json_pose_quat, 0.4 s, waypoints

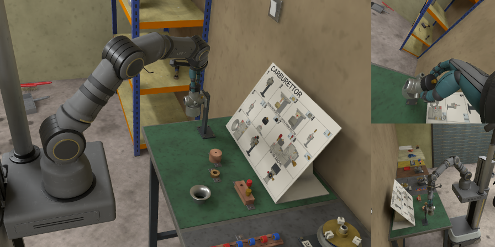R 523 303 218, 1 -3 -100, 45 89 -2, 47, tips 13 9 105, 20 69 105, 6 70 106. Base. Camera 88 -865 903, 27 78 -56, 95 -29 6
{"arm": {"position": [0.523, 0.303, 0.218], "rotation": [0.007, 0.230, 0.973, -0.012], "gripper": 0.047, "thumb": [0.013, 0.009, 0.105], "index": [0.020, 0.069, 0.105], "middle": [0.006, 0.070, 0.106]}, "base": [0.000, 0.000, 0.000]}

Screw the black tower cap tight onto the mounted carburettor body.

{"arm": {"position": [0.525, 0.302, 0.219], "rotation": [0.002, -0.096, 0.995, 0.000], "gripper": 0.037, "thumb": [0.013, 0.014, 0.105], "index": [0.020, 0.064, 0.105], "middle": [0.005, 0.064, 0.105]}}
